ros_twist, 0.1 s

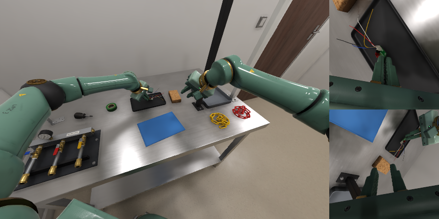R 625 43 971, 35 54 -77, -6 83 55, 26. L 690 291 836, 49 -13 -86, -82 26 -51, 4. Camera 184 23 1284, 68 20 -70, 28 -96 0

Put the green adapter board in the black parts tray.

right_twist: {linear: {x: 0.000, y: 0.000, z: 0.000}, angular: {x: 0.00, y: 0.00, z: 0.00}}
right_gripper: {position: 0.026}
left_twist: {linear: {x: -0.013, y: 0.005, z: -0.033}, angular: {x: 0.02, y: 0.13, z: -0.01}}
left_gripper: {position: 0.000}
